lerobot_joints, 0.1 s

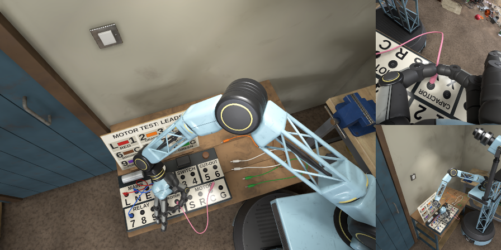R joints -43 65 29 87 2 70 -64, 219 573 117, -65 -31 -69, -56 82 16, 0, tips 0 -15 158, 30 106 171, 0 5 161, -30 102 173. Torso joints 523. Camera 108 483 1172, 42 0 -91, -14 -99 -6
{"j1.pos": -43.5, "j2.pos": 64.9, "j3.pos": 29.1, "j4.pos": 86.8, "j5.pos": 2.1, "j6.pos": 69.7, "j7.pos": -63.5, "grip.pos": 0, "thumb_x.pos": 0.0, "thumb_y.pos": -14.8, "thumb_z.pos": 158.2, "index_x.pos": 30.3, "index_y.pos": 106.0, "index_z.pos": 171.5, "middle_x.pos": 0.0, "middle_y.pos": 4.8, "middle_z.pos": 161.3, "ring_x.pos": -30.3, "ring_y.pos": 102.1, "ring_z.pos": 172.7, "t1.pos": 522.7}

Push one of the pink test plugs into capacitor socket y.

{"j1.pos": -43.6, "j2.pos": 65.9, "j3.pos": 28.9, "j4.pos": 86.0, "j5.pos": 1.9, "j6.pos": 69.5, "j7.pos": -63.7, "grip.pos": 0, "thumb_x.pos": 0.0, "thumb_y.pos": -11.5, "thumb_z.pos": 156.1, "index_x.pos": 30.3, "index_y.pos": 111.3, "index_z.pos": 167.7, "middle_x.pos": 0.0, "middle_y.pos": -1.2, "middle_z.pos": 157.4, "ring_x.pos": -30.3, "ring_y.pos": 101.8, "ring_z.pos": 173.0, "t1.pos": 522.7}
